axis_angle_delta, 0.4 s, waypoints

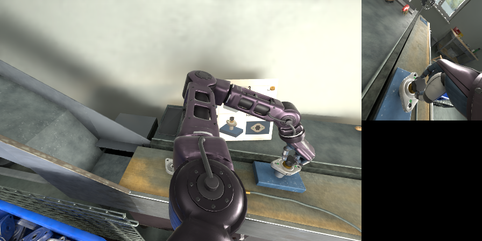R -210 -481 128, 1 0 -100, -98 19 -1, 17, tips 6 19 104, 13 60 105, 6 37 57, -8 34 52, -17 34 47. Base. Head -72 42. Camera 74 -84 577, 23 -70 -67, -95 -31 0

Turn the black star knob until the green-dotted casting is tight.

position: -0.1 0.1 0.1; rotation: 0.00 0.00 -1.00 42.4; gripper: 0.1; thumb: 1.3 3.3 -1.3; index: 0.5 -3.2 -1.3; middle: 0.0 0.0 -0.3; ring: 0.0 0.0 -0.2; little: 0.0 0.0 -0.3
base: 0.0 0.0 0.0
head: 0.1 0.0
